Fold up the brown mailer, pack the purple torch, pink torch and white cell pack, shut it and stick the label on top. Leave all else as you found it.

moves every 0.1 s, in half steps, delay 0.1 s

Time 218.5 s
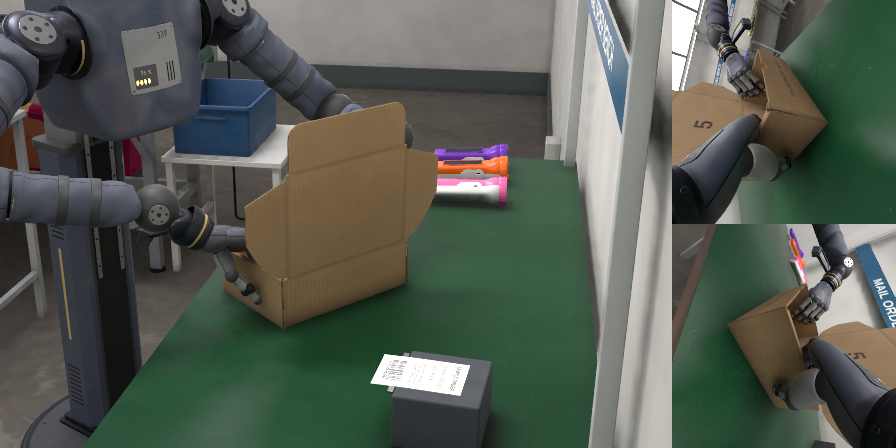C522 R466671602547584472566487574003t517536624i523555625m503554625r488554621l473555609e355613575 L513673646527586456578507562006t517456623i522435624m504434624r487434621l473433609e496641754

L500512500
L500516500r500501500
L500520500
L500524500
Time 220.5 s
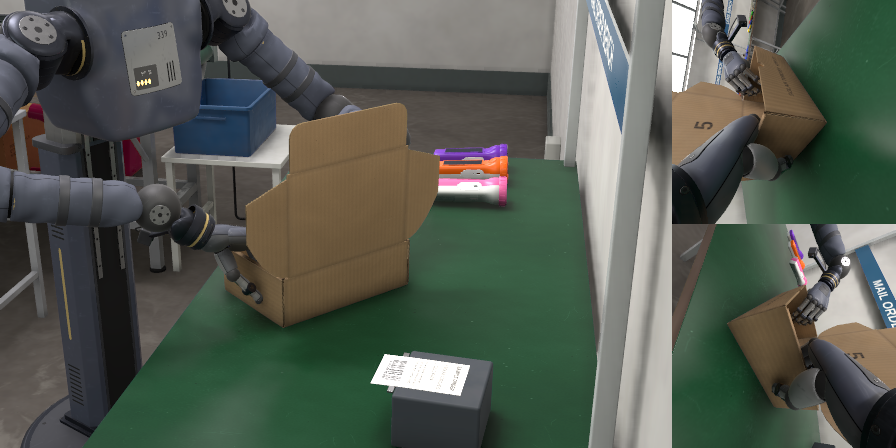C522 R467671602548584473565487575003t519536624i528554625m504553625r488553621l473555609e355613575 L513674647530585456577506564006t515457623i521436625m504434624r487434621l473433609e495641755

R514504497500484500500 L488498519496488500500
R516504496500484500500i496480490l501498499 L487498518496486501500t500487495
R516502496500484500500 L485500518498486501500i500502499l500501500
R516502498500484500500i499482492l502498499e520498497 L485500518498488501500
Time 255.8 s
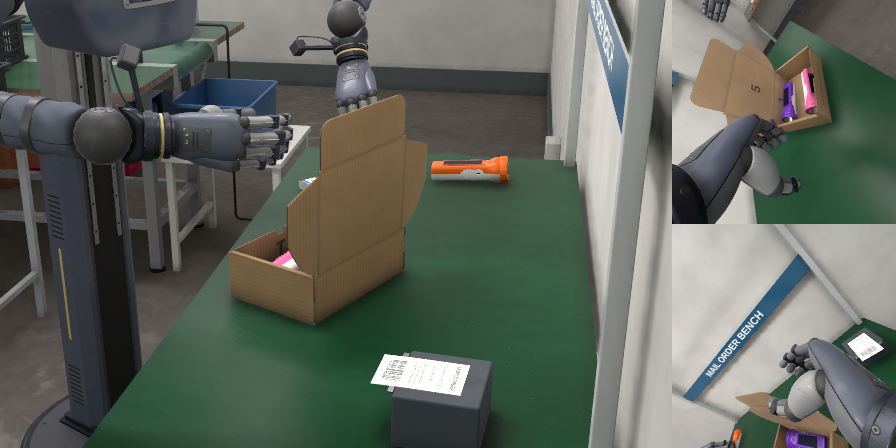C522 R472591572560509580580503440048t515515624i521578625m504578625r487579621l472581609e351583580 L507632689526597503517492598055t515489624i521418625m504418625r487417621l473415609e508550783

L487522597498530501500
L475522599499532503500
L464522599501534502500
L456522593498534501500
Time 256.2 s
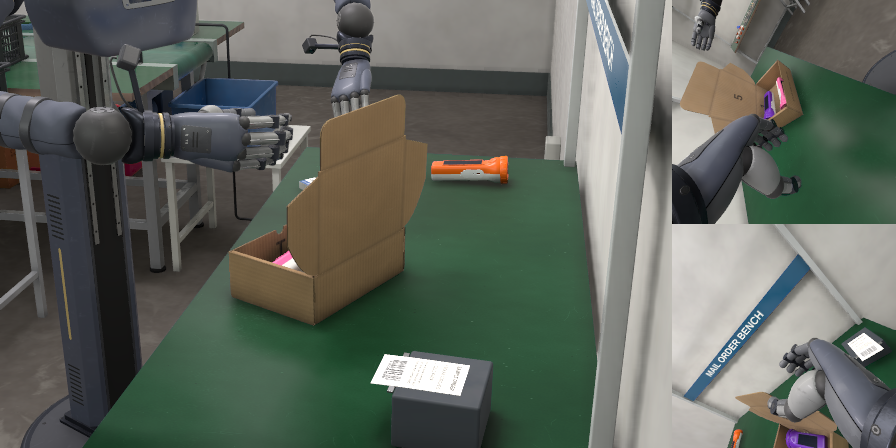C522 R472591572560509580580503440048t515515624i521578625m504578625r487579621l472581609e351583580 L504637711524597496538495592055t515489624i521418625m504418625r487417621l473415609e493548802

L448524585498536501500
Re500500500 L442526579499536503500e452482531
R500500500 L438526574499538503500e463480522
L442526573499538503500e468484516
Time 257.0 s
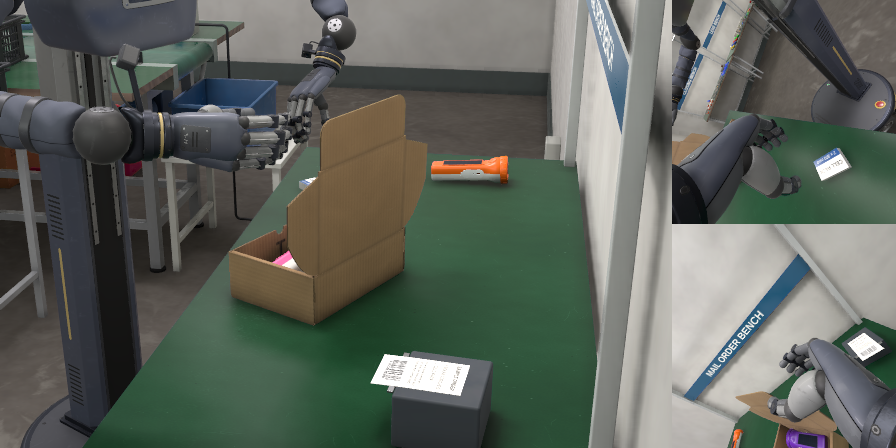C522 R472591572560509580580503440048t515515624i521578625m504578625r487579621l472581609e351584580 L483648746515597481581499559055t515489624i521418625m504418625r487417621l473415609e473543815

L500560517500510500500e557516468
L500528506e526510484
L500506500
hold
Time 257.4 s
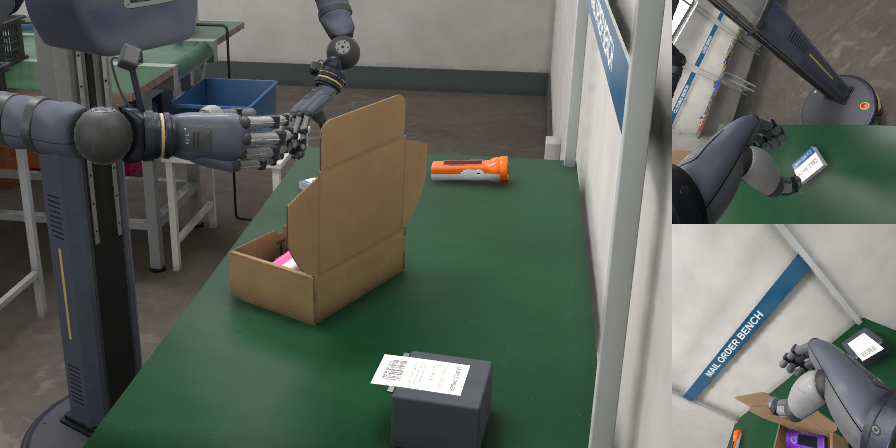C522 R472591572560509580580503440048t515515624i521578625m504578625r487579621l472581609e351583580 L482659751512597479586500551055t515489624i521418625m504418625r487417621l473415609e482545810

hold
hold
hold
L501498497
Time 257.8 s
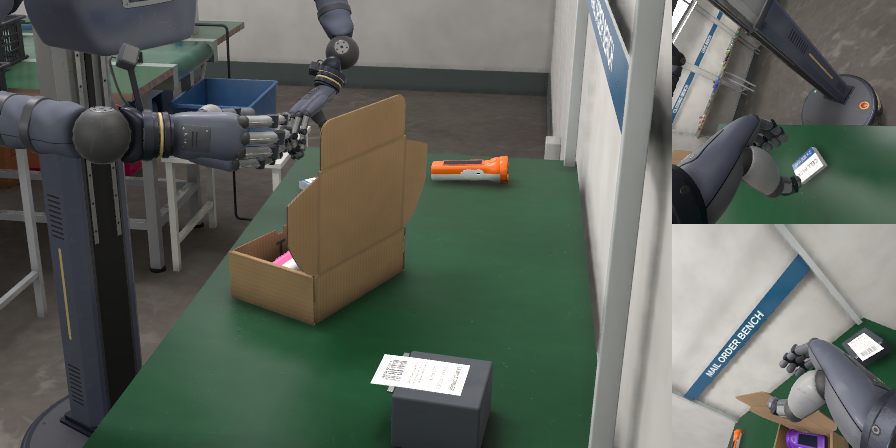C522 R472591572560509580580503440048t515515624i521578625m504578625r487579621l472581609e351583580 L482659751513597479586500551055t515489624i521418625m504418625r487417621l473415609e482545810

hold
hold
hold
hold
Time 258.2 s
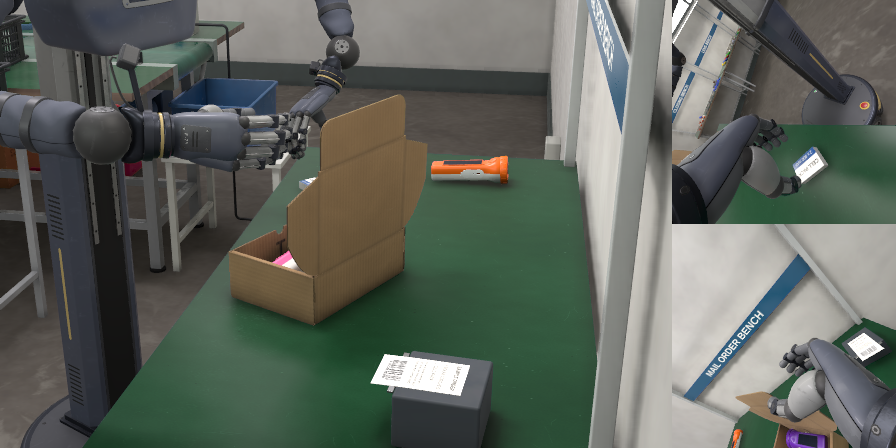C522 R472591572560509580580503440048t515515624i521578625m504578625r487579621l472581609e351583580 L482658751513597479586500551055t515489624i521418625m504418625r487417621l473415609e482545810

R500522528489494498500e502524512
R499544554475486495500e506542521
R498552565469482492500e508538521
R498550565469482492500e506528517
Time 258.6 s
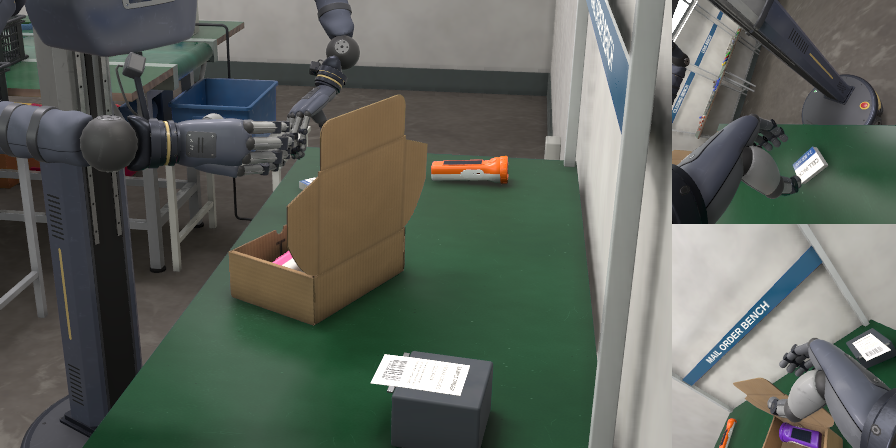C522 R471598580555517582584494446048t515515624i521578625m504578625r487579621l472581609e351588583 L482658751513597479586500551055t515489624i521418625m504418625r487417621l473415609e482545810

R499552566470482494500e506524515
R499554566470482494500e506524515
R497552565471482491500e506522515
R495552568471482491500
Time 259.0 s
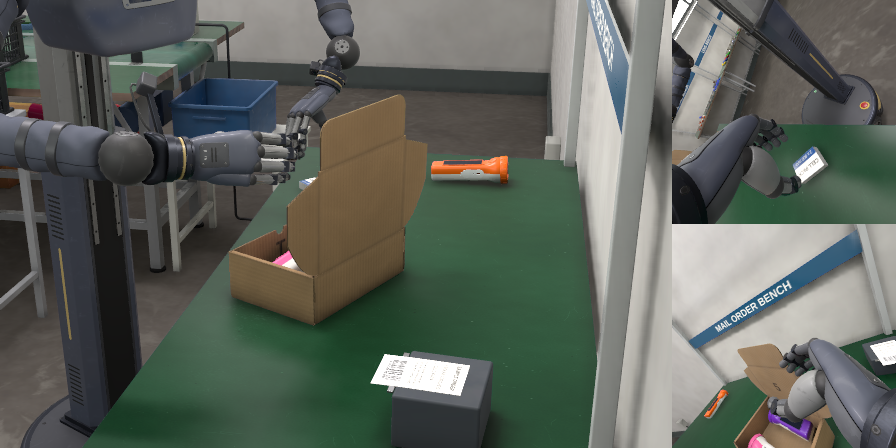C522 R471610594544534583589478461048t515515624i521578625m504578625r487579621l472581609e352594586 L482658751513597479586500551055t515489624i521418625m504418625r487417621l473415609e482545810

R495552568470482494500
R497554567470482494500
R503552565469482492500
R510554567470482494500
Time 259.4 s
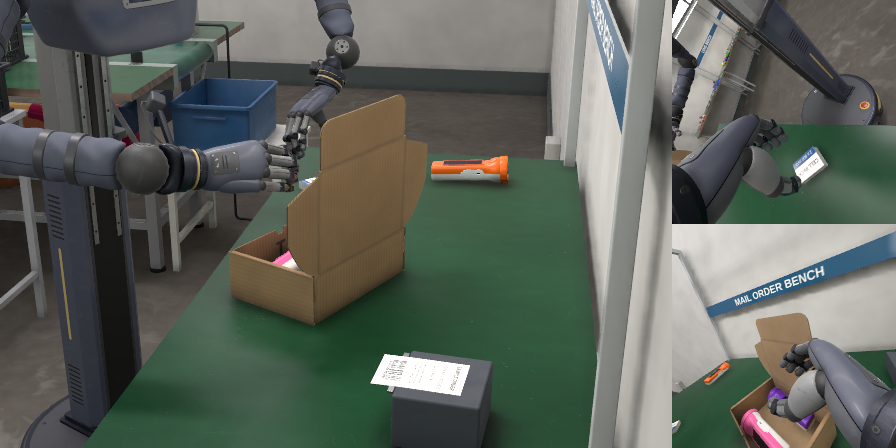C522 R470622609536550579592466480048t515515624i521578625m504578625r487579621l472581609e354598590 L482658751513597479586500551055t515489624i521418625m504418625r487417621l473415609e482545810

R516552567470482494500
R522550564471482491500
R526552563471482491500e540516509
R526552565470484494500e541512508
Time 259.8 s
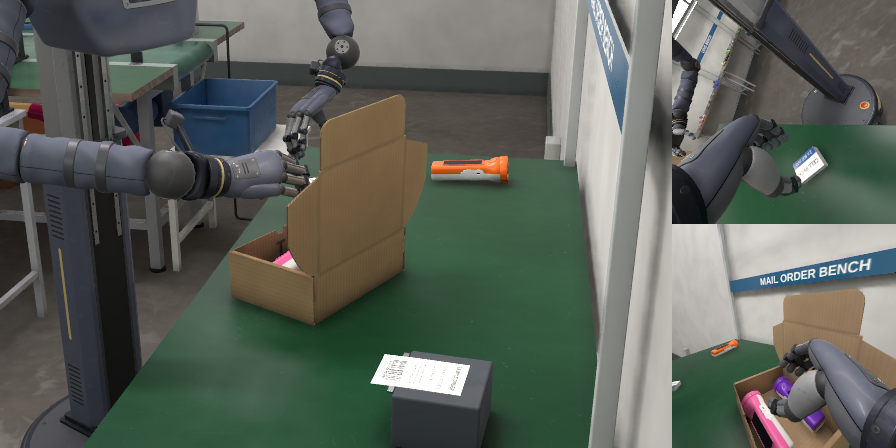C522 R474635623528565570591459501048t515515624i521578625m504578625r487579621l472581609e360603593 L482658751513597479586500551055t515489624i521418625m504418625r487417621l473415609e482545810

R526552563470484494500e541516513
R522554560472484493500e540518517
R515558546479488495500e531518520
R509560529486492497500
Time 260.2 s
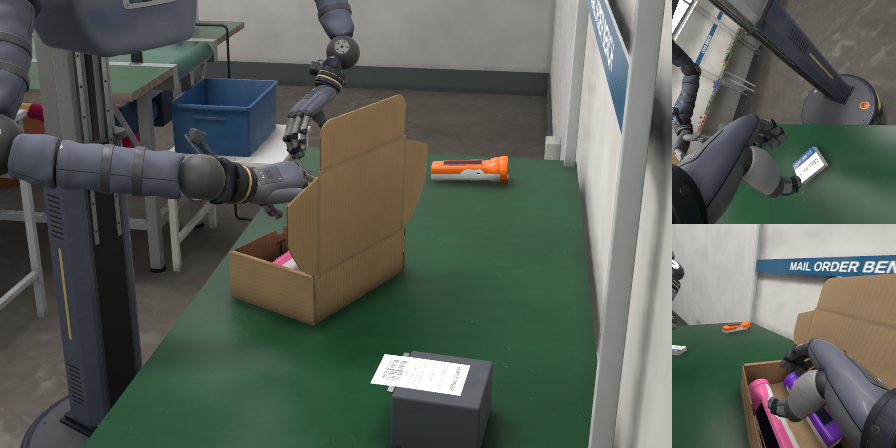C522 R479647637524578558588457522048t515515624i521578625m504578625r487579621l472581609e369607596 L482658751513597479586500551055t515489624i521418625m504418625r487417621l473415609e482545810

R503562514
R500558504
R498550501 L500500500
R499540498
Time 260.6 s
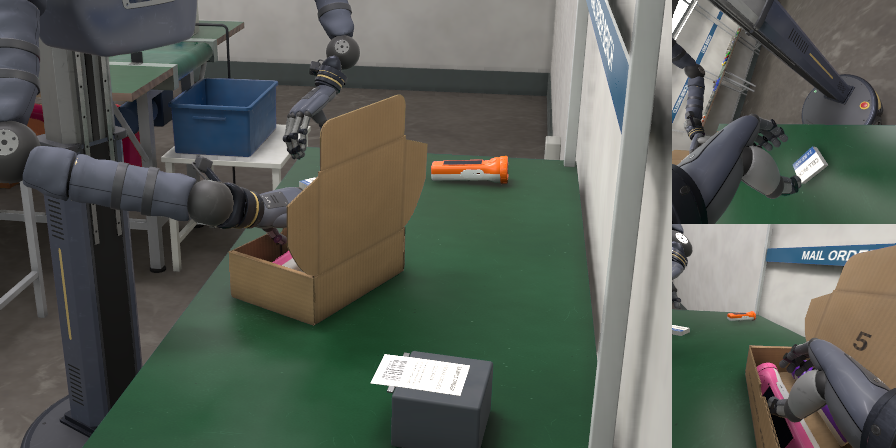C522 R479660639523580556587457526048t515515624i521578625m504578625r487579621l472581609e372612602 L482658751513597479586500551055t515489624i521418625m504418625r487417621l473415609e482545810

R506522493
R515506488
R519498487
R519498487
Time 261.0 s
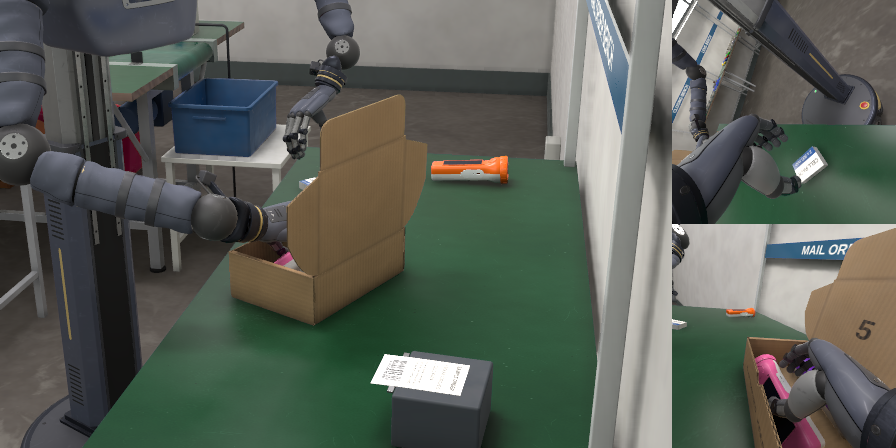C522 R481664638523580556587457526048t515515624i521578625m504578625r487579621l472581609e375614605 L482658751513597479586500551055t515489624i521418625m504418625r487417621l473415609e482545810

R517498487
R515494488
R513492489
R510486492
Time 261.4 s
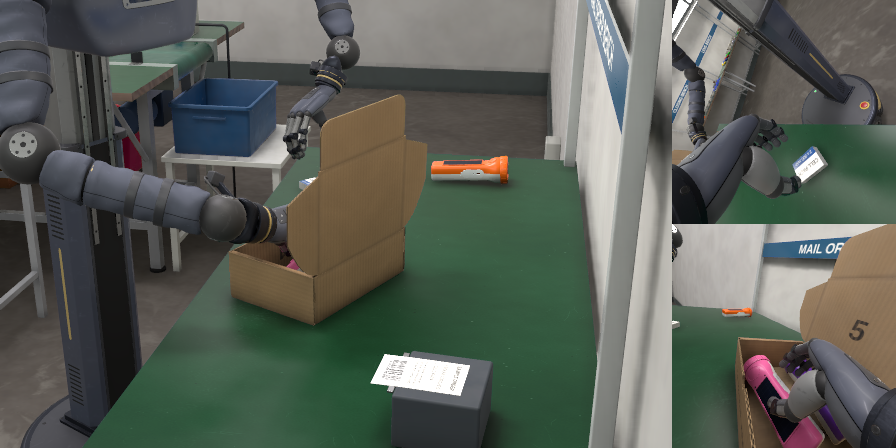C522 R485664635523580556587457526048t515515624i521578625m504578625r487579621l472581609e379613605 L482658751513597479586500551055t515489624i521418625m504418625r487417621l473415609e482545810

R499468496
R489448498e477480466
R477432496e467472457
R472428493e461470459
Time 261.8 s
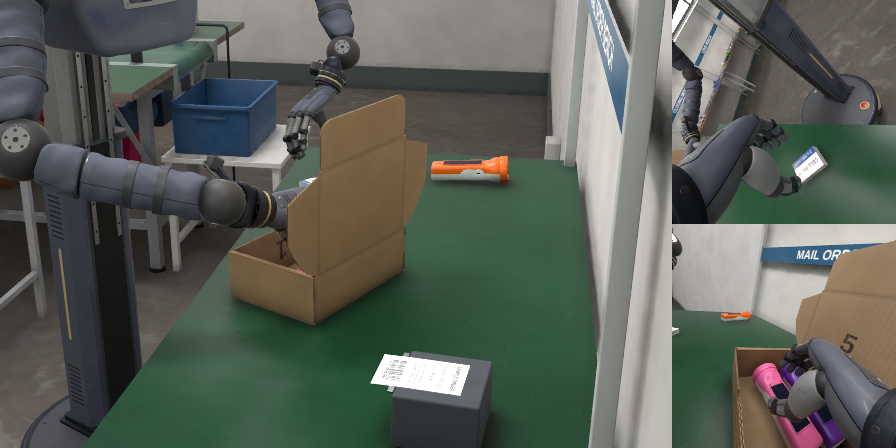C522 R484655634523580555587457526048t515515624i521578625m504578625r487579621l472581609e377611601 L482658751513597479586500551055t515489624i521418625m504418625r487417621l473415609e482545810

R480454497e476480475
hold
R500500500
R502500499
